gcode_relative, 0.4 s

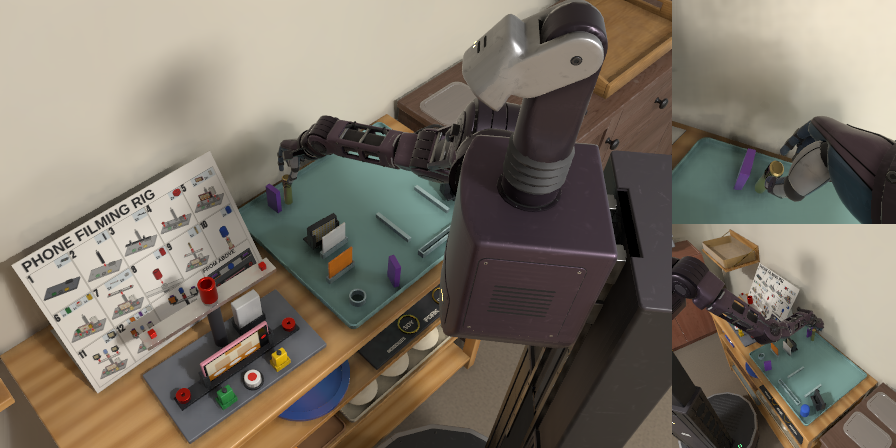R 454 -528 103, 22 16 -96, 57 -82 0, 20, tips 13 17 104, 13 62 105, 5 36 63, -8 34 56, -18 33 50. Base. Camera 188 528 1184, 9 -64 -76, -99 -13 -1

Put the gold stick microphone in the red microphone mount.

G91 G1 X0.1 Y0.1 Z-17.1 A0.0 B0.0 C0.0 S19.9
